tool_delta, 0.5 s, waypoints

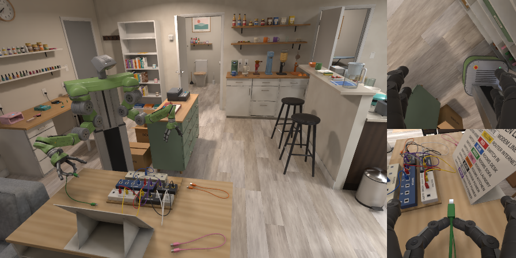R -744 748 1042, 72 63 -30, -39 1 -92, 126, tips 18 -84 142, 18 82 143, -18 8 143, -18 -10 145. L -203 834 1614, 0 100 0, -80 0 -60, 126, tips 18 74 147, 18 -74 147, -18 -74 147, -18 74 147. Base. Camera 1775, -2 43 90, 100 4 0

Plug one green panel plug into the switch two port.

R570542411481495509499t500501501i500500500m500487493r500514493 L500500500500500500500 B500500500
